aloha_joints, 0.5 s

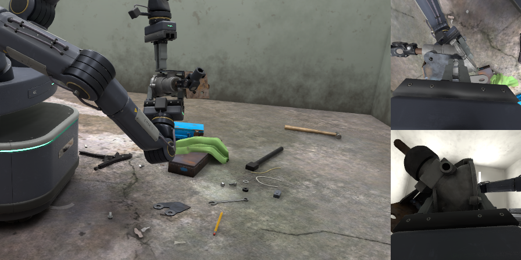R joints 17 104 28 52 -110 -102 18, 527 41 394, -2 67 74, -98 15 -16, 77. L joints -20 39 -1 94 -13 44 62, 507 36 444, 12 -22 -97, -57 79 -25, 11. Torso joints 11. Camera 612 -1168 612, 1 96 -28, 100 2 9
[-0.341, 0.674, -0.013, 1.633, -0.222, 0.772, 1.087, 0.10, 0.300, 1.819, 0.480, 0.916, -1.923, -1.773, 0.316, 0.70, 0.011]

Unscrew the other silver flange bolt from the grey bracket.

[-0.525, 0.692, -0.276, 1.632, 0.024, 0.762, 1.978, 0.00, 0.292, 1.806, 0.480, 0.919, -1.927, -1.767, 0.302, 0.61, 0.011]
